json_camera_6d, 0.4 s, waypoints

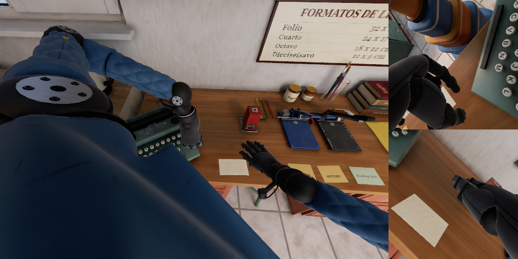R 228 153 619, -5 49 87, -17 -86 48, 28, tips 58 103 74, 33 142 96, 6 153 102, -22 144 97. L 2 35 634, 31 17 94, 0 -98 18, 15, tips 17 -25 123, 25 -68 125, 6 -44 75, -13 -40 67. Camera 1476, 0 -60 -80
{"right": {"position": [0.228, 0.153, 0.619], "rotation": [-0.985, 0.122, -0.123, -0.167, -0.862, 0.479], "gripper": 0.028, "thumb": [0.058, 0.103, 0.074], "index": [0.033, 0.142, 0.096], "middle": [0.006, 0.153, 0.102], "ring": [-0.022, 0.144, 0.097]}, "left": {"position": [0.002, 0.035, 0.634], "rotation": [-0.951, 0.056, 0.304, 0.000, -0.984, 0.180], "gripper": 0.015, "thumb": [0.017, -0.025, 0.123], "index": [0.025, -0.068, 0.125], "middle": [0.006, -0.044, 0.075], "ring": [-0.013, -0.040, 0.067]}}

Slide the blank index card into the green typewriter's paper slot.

{"right": {"position": [0.213, 0.198, 0.672], "rotation": [-0.896, 0.348, -0.274, -0.434, -0.814, 0.386], "gripper": 0.028, "thumb": [0.057, 0.103, 0.074], "index": [0.033, 0.143, 0.096], "middle": [0.006, 0.152, 0.102], "ring": [-0.022, 0.144, 0.097]}, "left": {"position": [0.002, 0.035, 0.634], "rotation": [-0.951, 0.056, 0.304, 0.000, -0.984, 0.180], "gripper": 0.015, "thumb": [0.017, -0.025, 0.123], "index": [0.025, -0.068, 0.125], "middle": [0.006, -0.043, 0.075], "ring": [-0.013, -0.040, 0.067]}}
